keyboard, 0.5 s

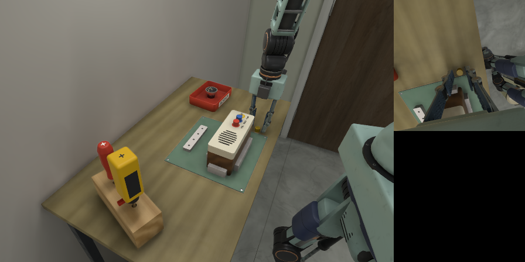R 223 497 645, 0 100 -1, 89 0 -47, 33. Camera 525, 1 64 77, 100 -2 0

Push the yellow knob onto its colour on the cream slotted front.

> f3 x33
